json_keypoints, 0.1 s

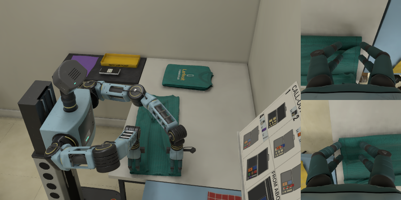R 352 -38 42, 0 0 -100, -8 100 0, 40, tips 19 -28 131, 19 28 131, -19 28 131, -19 -28 131. L 558 -25 48, -1 0 -100, 8 -100 0, 40, tips 19 28 131, 19 -28 131, -19 -28 131, -19 28 131. Base. Camera 618 -1069 1270, -13 78 -61, 99 15 -3
{"right": {"points": [352.3, -38.7, 161.7, 354.9, -68.1, 41.7, 350.0, -8.5, 41.8], "thumb": [18.9, -28.2, 130.9], "index": [18.6, 27.9, 131.1], "middle": [-18.6, 28.0, 131.0], "ring": [-18.6, -27.9, 131.0]}, "left": {"points": [559.1, -24.7, 168.4, 560.9, -54.8, 48.4, 555.9, 4.7, 48.3], "thumb": [18.6, 27.8, 131.1], "index": [18.6, -28.2, 131.3], "middle": [-18.6, -27.8, 131.2], "ring": [-18.6, 27.9, 131.2]}, "base": [0.0, 0.0, 0.000]}

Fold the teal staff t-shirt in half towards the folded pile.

{"right": {"points": [352.5, -38.7, 143.3, 354.5, -69.0, 23.4, 349.7, -9.4, 23.2], "middle": [-18.6, 27.7, 130.9], "ring": [-18.6, -28.0, 130.9]}, "left": {"points": [558.5, -24.6, 145.7, 560.5, -54.7, 25.7, 555.5, 4.9, 25.6], "index": [18.6, -28.4, 131.3], "middle": [-18.6, -28.5, 131.2], "ring": [-18.6, 27.6, 131.2]}, "base": [-0.1, -0.2, 0.000]}
